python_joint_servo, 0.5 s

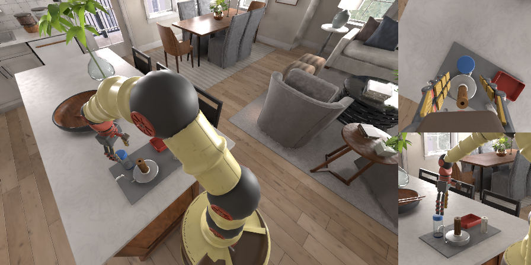R joints -11 4 27 93 0 50 -18, 587 106 196, 10 2 -100, 48 -88 3, 80. Torso joints 266. Camera 31 138 836, 43 -47 -77, -73 -68 1
arm.servo_j([-0.187, 0.068, 0.480, 1.622, -0.003, 0.867, -0.316])
arm.gripper.move(0.080)
torso.move(0.266)

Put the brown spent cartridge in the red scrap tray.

arm.servo_j([-0.156, -0.278, 0.584, 1.979, 0.003, 0.533, -0.068])
